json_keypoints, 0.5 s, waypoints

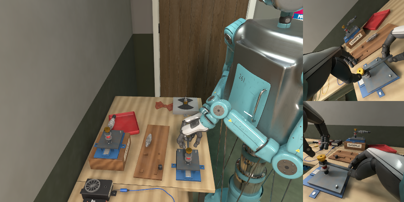R 296 -125 76, 36 56 -74, 90 -43 11, 3, tips 15 38 124, 23 57 125, 7 55 126. L 335 -22 138, 0 0 -100, -96 28 0, 33, tips 15 -23 124, 24 -71 126, 6 -70 125. Base. Camera 657 649 825, -20 -82 -53, -97 25 -3
{"right": {"points": [252.4, -193.1, 164.8, 285.4, -120.4, 74.4, 306.3, -130.3, 77.0], "thumb": [15.3, 37.6, 124.1], "index": [23.4, 56.7, 125.2], "middle": [6.6, 54.9, 125.9]}, "left": {"points": [334.9, -22.0, 257.7, 309.6, -14.8, 137.7, 360.3, -29.5, 137.7], "thumb": [15.2, -22.8, 124.2], "index": [23.7, -70.7, 125.5], "middle": [6.1, -70.5, 125.3]}, "base": [0.0, 0.0, 0.000]}

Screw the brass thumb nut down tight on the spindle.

{"right": {"points": [253.8, -182.2, 182.8, 284.5, -120.0, 84.3, 302.9, -128.9, 86.6], "thumb": [15.5, 46.2, 121.5], "index": [23.4, 52.7, 124.2], "middle": [5.6, 49.0, 123.0]}, "left": {"points": [334.6, -21.5, 235.9, 309.2, -14.2, 115.9, 360.1, -29.0, 115.9], "thumb": [15.3, -22.3, 124.4], "index": [23.9, -70.5, 125.7], "middle": [6.1, -70.4, 125.4]}, "base": [0.3, 0.0, 0.000]}
